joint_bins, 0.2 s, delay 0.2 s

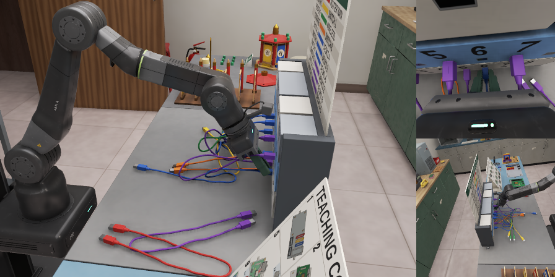R joints -2 35 70 -2 42 3, 726 -46 69, 54 0 -84, 0 -100 0, 13. Torso joints 253. Base. Camera 698 -854 591, -13 87 -48, 99 14 0

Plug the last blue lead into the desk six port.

128 127 128 128 129 128 62 128 128 128 128
